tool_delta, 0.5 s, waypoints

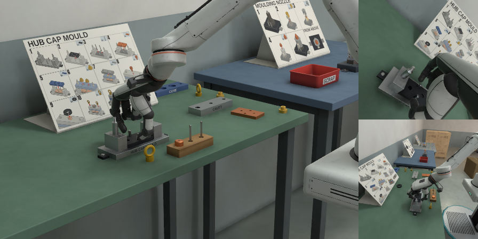R -136 566 1573, 1 100 8, -70 -5 71, 34, tips 22 28 164, 22 104 166, 9 63 95, -14 57 83, -31 57 76. Base. Camera 608, 0 32 95, 100 1 0

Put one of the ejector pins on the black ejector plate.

R500501492500500499491t502508490i502492491m500499510r500500511l501498509
